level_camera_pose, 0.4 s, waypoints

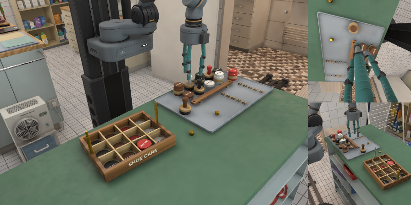R 136 447 942, -1 100 0, -100 -1 -9, 61. Base. Camera 602, -3 53 85, 100 5 0
R534612486499600500400499491061 B500500500

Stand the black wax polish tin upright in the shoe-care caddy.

R555615518500600500400500491061
